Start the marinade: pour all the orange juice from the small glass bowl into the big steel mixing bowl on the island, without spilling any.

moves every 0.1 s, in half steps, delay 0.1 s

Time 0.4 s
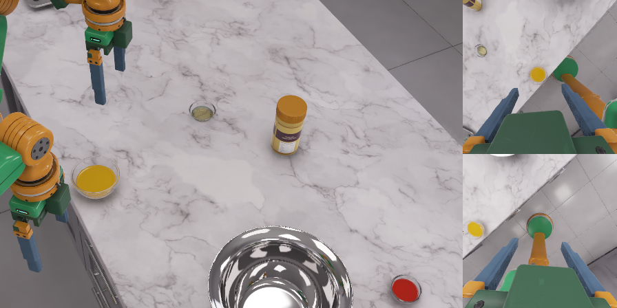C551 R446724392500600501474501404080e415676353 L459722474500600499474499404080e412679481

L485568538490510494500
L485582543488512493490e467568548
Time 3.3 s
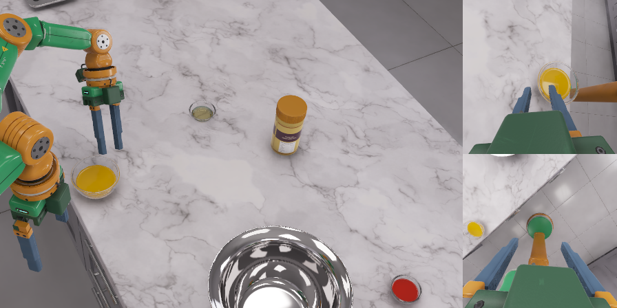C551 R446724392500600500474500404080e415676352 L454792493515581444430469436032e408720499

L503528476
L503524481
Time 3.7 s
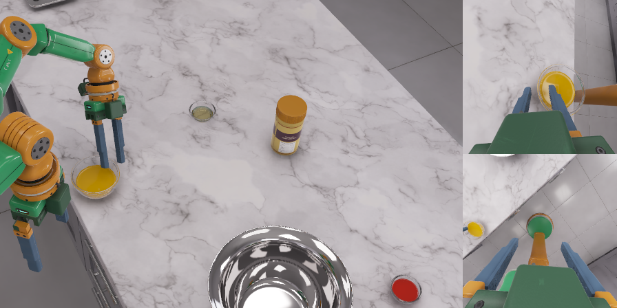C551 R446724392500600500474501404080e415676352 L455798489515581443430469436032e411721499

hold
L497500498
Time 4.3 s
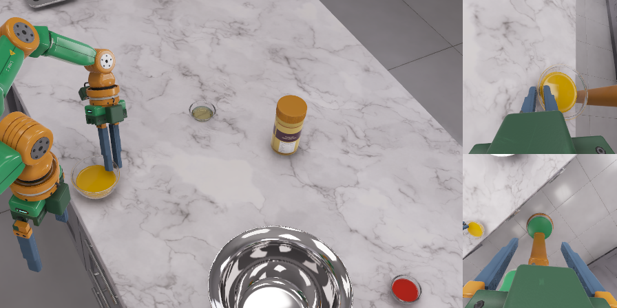C551 R446724392500600500474501404080e415676352 L455799488515581443430469436005e411721499

hold
hold
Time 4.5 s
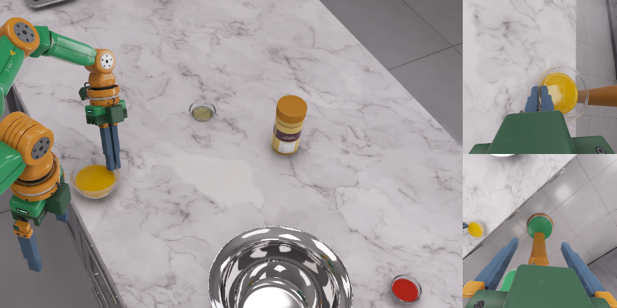C551 R446724392500600500474500404080e415676352 L455799488515581444430469436004e411721499

hold
hold
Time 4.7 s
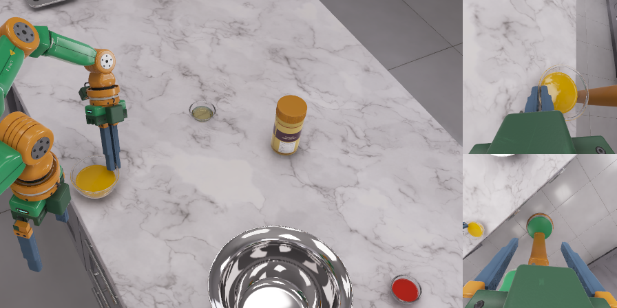C551 R446724392500600500474500404080e415676352 L455799488515581444430469436004e411721499

hold
hold
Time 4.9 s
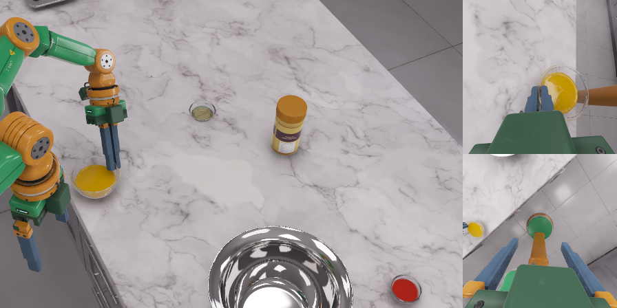C551 R446724392500600500474500404080e415676352 L455799488515581444430469436004e411721499

hold
hold
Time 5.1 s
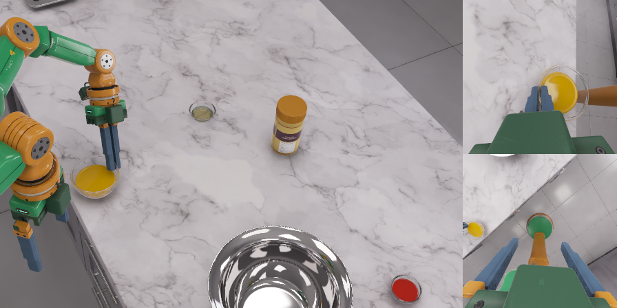C551 R446724392500600500474500404080e415676352 L455799488515581444430469436004e411721499

L497490498
L498482496
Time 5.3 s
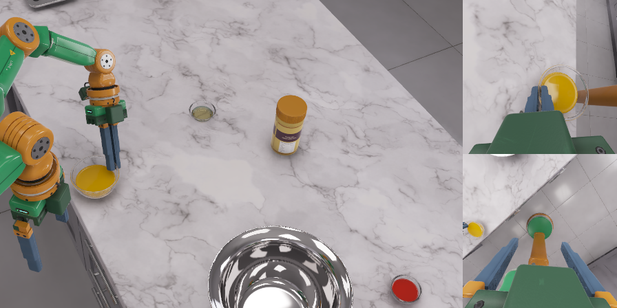C551 R446724392500600500474500404080e415676352 L455799488515581444430469436004e411721499

L497468493
L500452493498500499500
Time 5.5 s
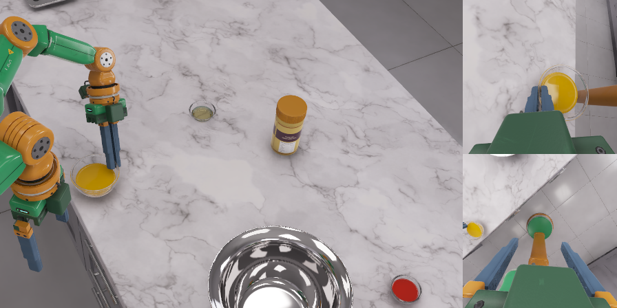C551 R446724392500600500474500404080e415676352 L456798488516581444430469436004e410721499

L505436492
L513424487498496499500
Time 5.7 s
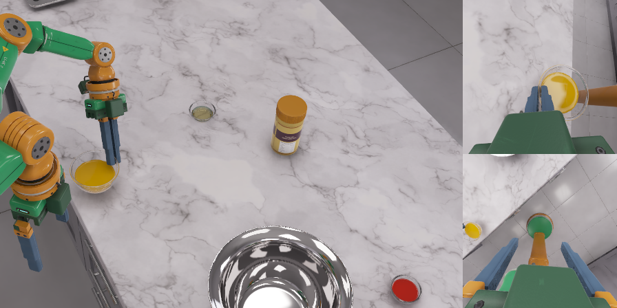C551 R446724392500600500474500404080e415676352 L456793488516581444429470436004e407719499

L526416478498490499500
L538414470497486501500
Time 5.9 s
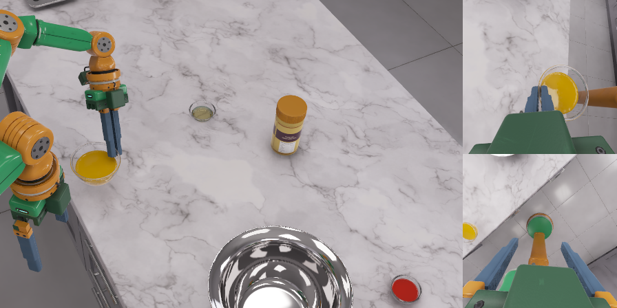C551 R446724392500600500474500404080e415676352 L457785487516582445430470435004e405717499

L553424460496482500500
L566438452497476498500
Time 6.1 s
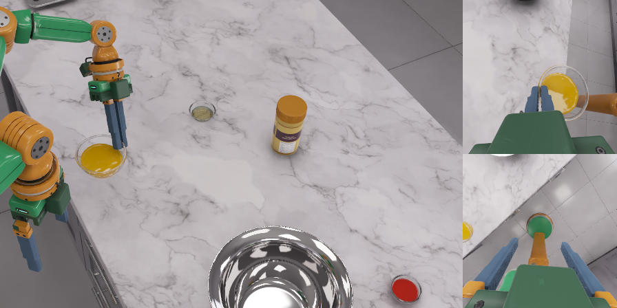C551 R446724392500600500474500404080e415676352 L461775484519582446434470432004e404715499

L575452445497474498500
L580466441497474498500
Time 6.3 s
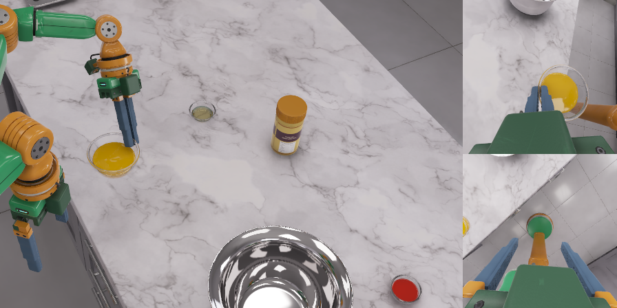C551 R446724392500600500474500404080e415676352 L469768479523582448440470426004e405714499

L582478441497474498500
L583486439498472499500
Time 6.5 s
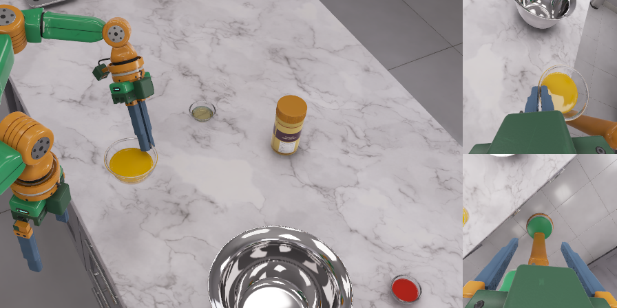C551 R446724392500600500474500404080e415676352 L478765474529582450447470421004e410714499

L584492437498470499500
L583496436498470496500
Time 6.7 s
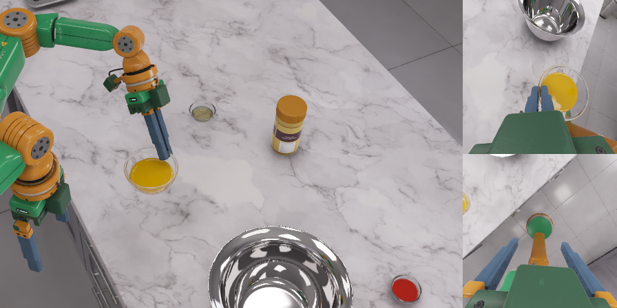C551 R446724392500600500474500404080e415676352 L487763467534582454456470415004e416716498

L581496435498470496500
L580496437497470498500
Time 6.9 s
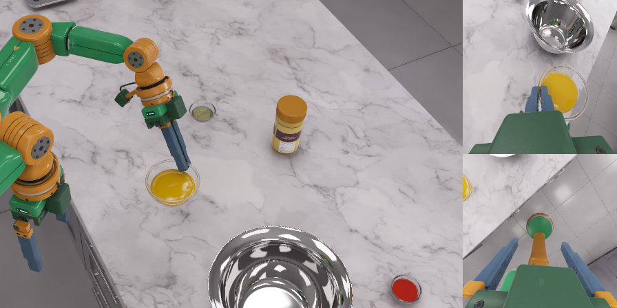C551 R446724392500600500474500404080e415676352 L497764461539582458466470411004e423718496

L580496437499472497500
L578496436502474494500
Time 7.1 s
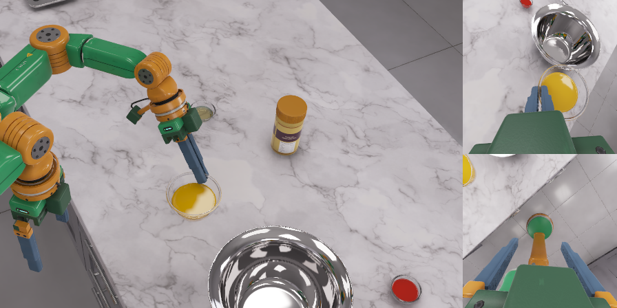C551 R446724392500600500474500404080e415676352 L506763455544582463477470407004e432721493

L578494436505478492500e576506439
L577494438510482492500
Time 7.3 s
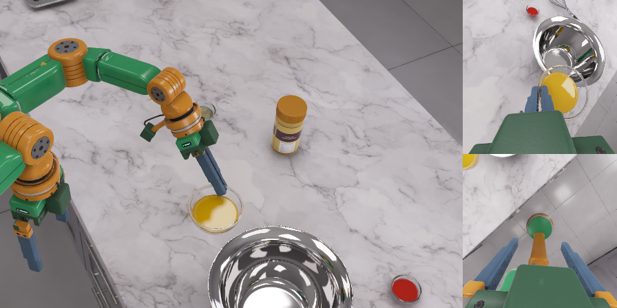C551 R446724392500600500474500404080e415676352 L515763448549582469486472405004e440723487

L571494443511488490500
L563494450508492491500
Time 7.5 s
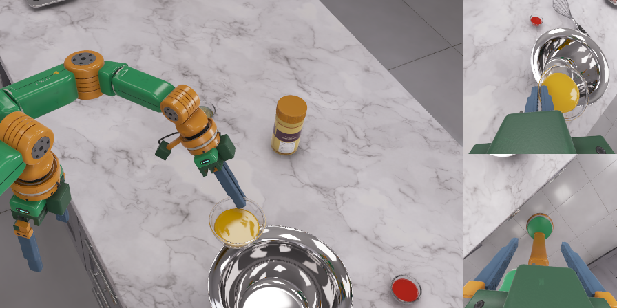C551 R446724392500600500474500404080e415676353 L525763442552582476493476403004e449723479

L552494459507496493500
L539496468503498495500
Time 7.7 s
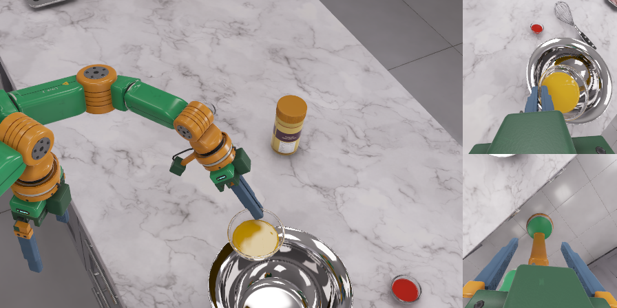C551 R446724392500600500474500404080e415676353 L532763436555581481496480402004e454723471

L524496477
L511496486501500498500
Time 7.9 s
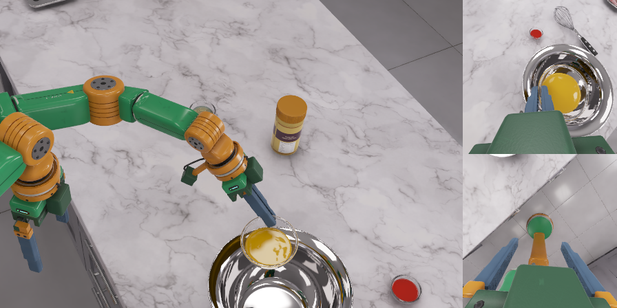C551 R446724392500600500474500404080e415676353 L537763433556581483496481402004e457723465

L503496492
hold
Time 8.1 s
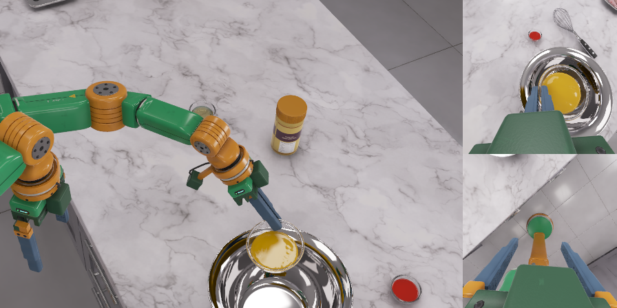C551 R446724392500600500474500404080e415676353 L539763431557581483497482402004e458722462

hold
L495498497498500499500
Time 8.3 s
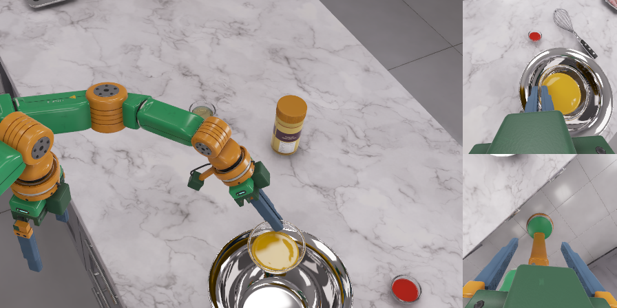C551 R446724392500600500474500404080e415676353 L539763431557581483496482402004e459722461

hold
hold
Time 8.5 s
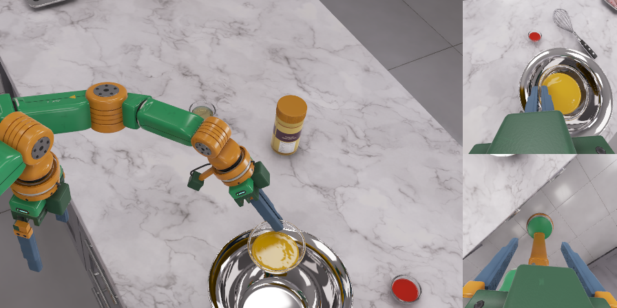C551 R446724392500600500474500404080e415676353 L539763431557580483496482402004e459722461

hold
hold
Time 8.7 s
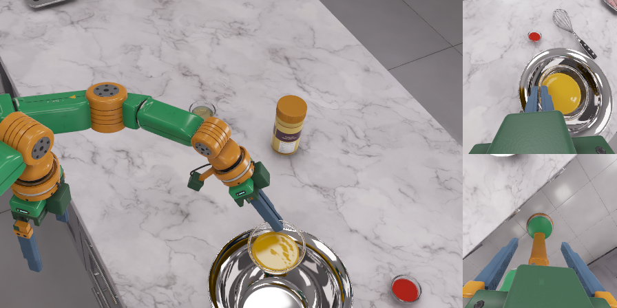C551 R446724392500600500474500404080e415676353 L539763431557580483496481402004e459722461

hold
hold
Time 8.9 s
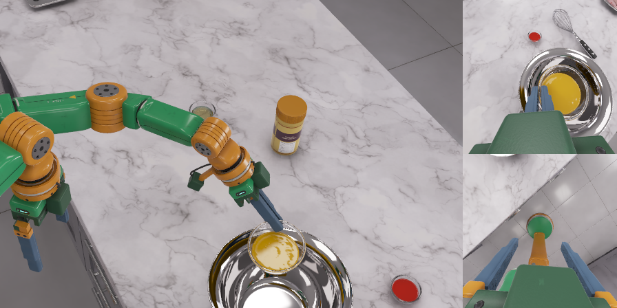C551 R446724392500600500474500404080e415676353 L539763431557580483496481402004e459722461

hold
hold
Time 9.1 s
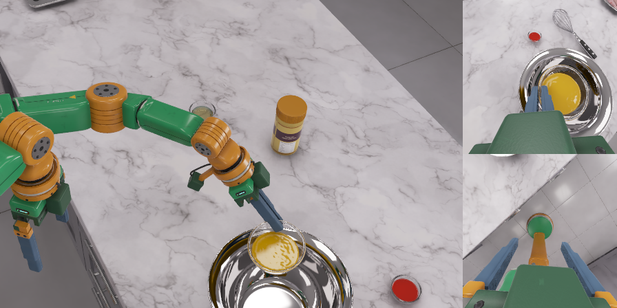C551 R446724392500600500474500404080e415676353 L539763431557580483496481402004e459722461

hold
hold
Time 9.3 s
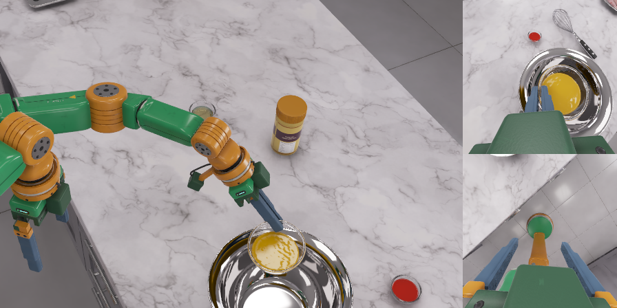C551 R446724392500600500474500404080e415676353 L539763431557580483496481402004e459722461

hold
hold
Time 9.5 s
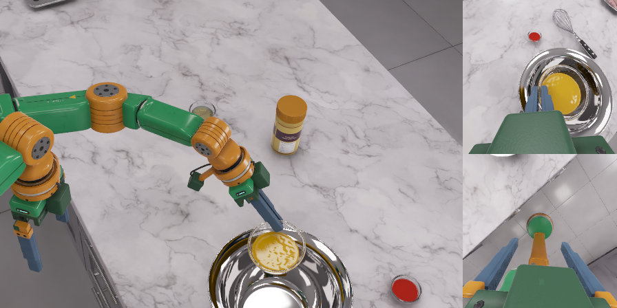C551 R446724392500600500474500404080e415676353 L539763431557580483496481402004e459722461

L494500498504500498500
L495502497509500494500
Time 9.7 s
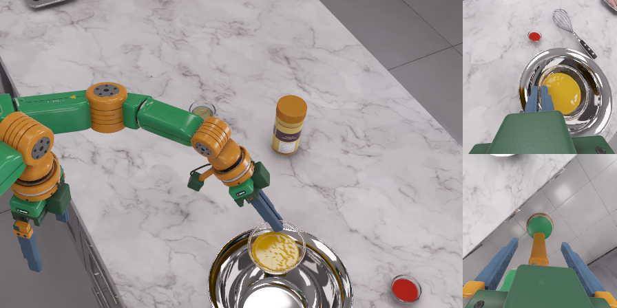C551 R446724392500600500474500404080e415676353 L539763431557580483496481402004e459722461

L497504498514500490500
L494504498518502490500
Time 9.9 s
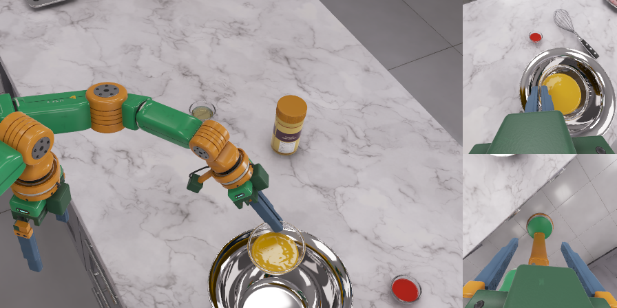C551 R446724392500600500474500404080e415676353 L539764431559580486496485401004e458723462

L494502498521502489500
L495500497519500488500
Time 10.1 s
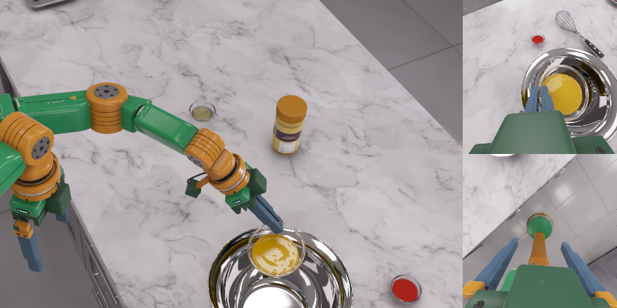C551 R446724392500600500474500404080e415676353 L539764431562578491495492400004e458723462

L495498497518500490500
L496496500518502490500
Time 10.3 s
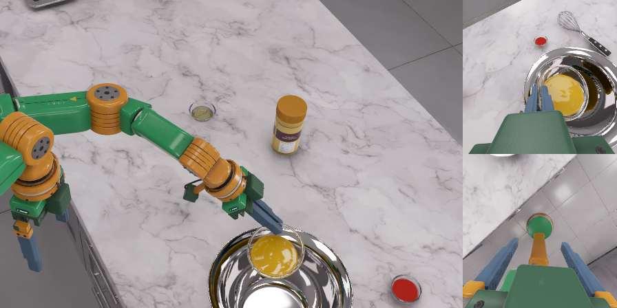C551 R446724392500600500474500404080e415676353 L540765431565576498496501400004e458724461

L496494500519500488500
L496494500522500488500
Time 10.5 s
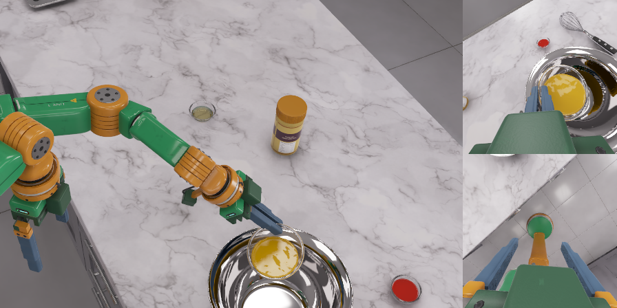C551 R446724392500600500474500404080e415676353 L540765431568573503495509400004e459724461

L496492500522500488500
L495490497521502489500
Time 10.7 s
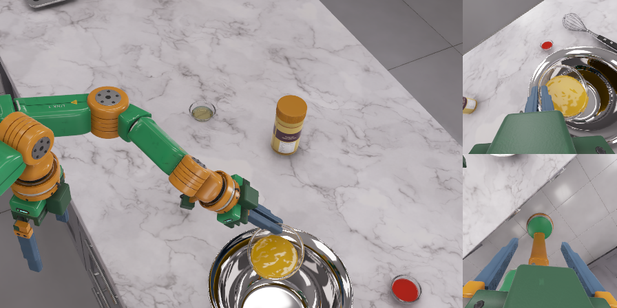C551 R446724392500600500474500404080e415676353 L540764431571569510496517402004e459724460

L493490496521502489500
L493490496521500489500
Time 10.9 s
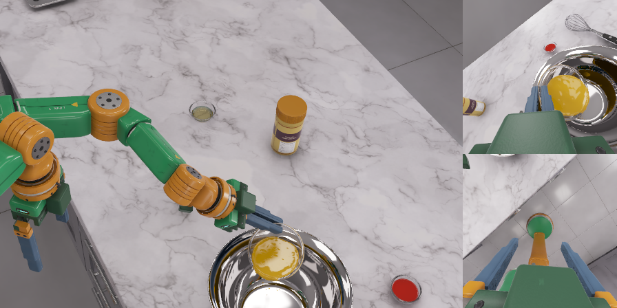C551 R446724392500600500474500404080e415676353 L540763431574565515497526403004e459724459

L494490494519500488500e506498480
L495488492520500487500e506494480
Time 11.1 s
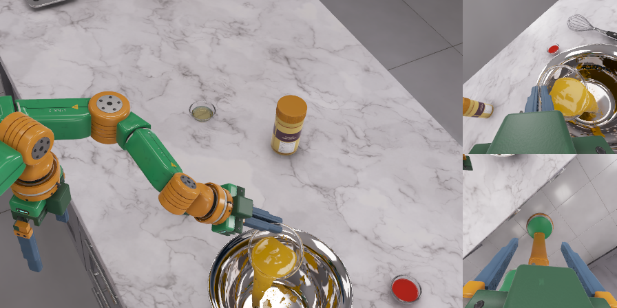C551 R446724392500600500474500404080e415676353 L539763431577561521498534406004e460725457

L492488490522500488500e504500479
L491486492524500489500
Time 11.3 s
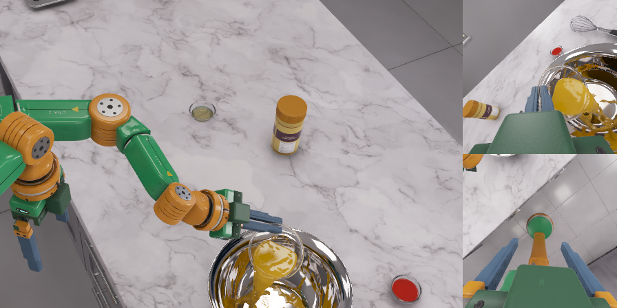C551 R446724392500600500474500404080e415676353 L539762430580555525500542409004e460724455

L490488489525500487500
L489490484526500485500
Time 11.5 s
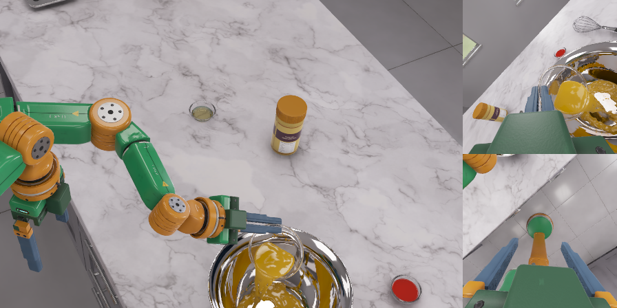C551 R446724392500600500474500404080e415676353 L539760430582549530502550413004e460724453

L487488480527500484500
L485488479528500485500
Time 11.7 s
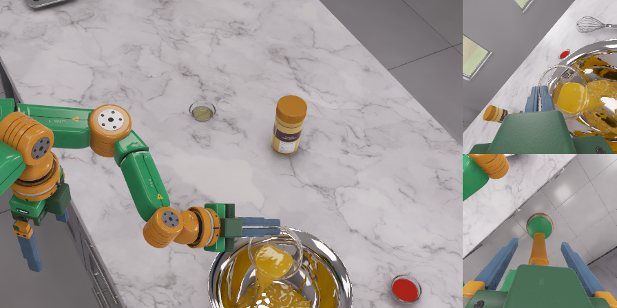C551 R446724392500600500474500404080e415676353 L538759428584541535505558419004e461726449

L483488475531502484500
L484488473532502483500
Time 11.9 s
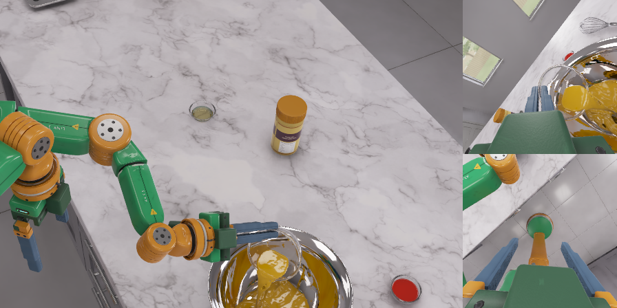C551 R446724392500600500474500404080e415676353 L537758426586532539509567426004e461727445

L484490473532500483500
L482492472531500484500
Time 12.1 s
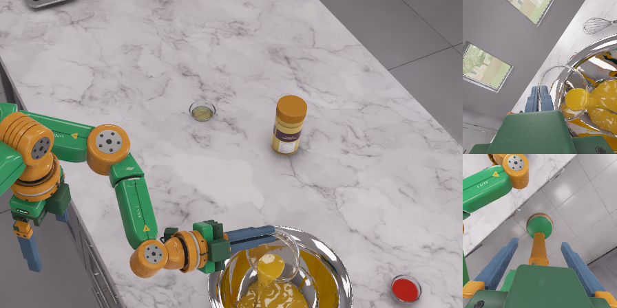C551 R446724392500600500474500404080e415676353 L535757423588520542513575435004e461729441

L483494475530500483500
L484496476528500485500
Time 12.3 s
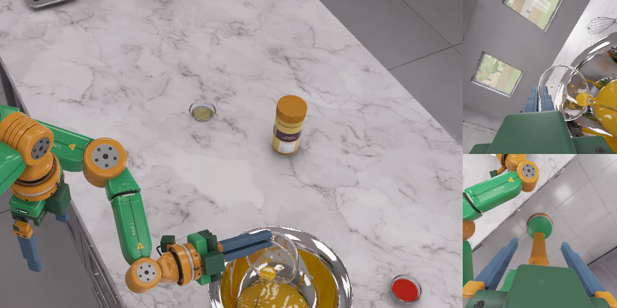C551 R446724392500600500474500404080e415676353 L534756420589510544518581445004e459731436

L487496483521500489500
L490498489513500494500
